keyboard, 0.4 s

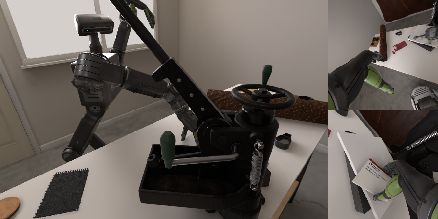R 105 446 588, -4 100 -9, 78 -3 -62, 85, tips 15 -5 124, 20 95 125, 4 95 125, -12 89 122, -28 91 108. L -118 32 978, 0 100 0, -100 0 7, 96, tips 15 12 123, 21 -106 124, 4 -106 125, -13 -107 122, -28 -104 102. Camera 555, -2 45 89, 100 4 0

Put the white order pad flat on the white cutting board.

R> d16 f4 s10 q15 x15
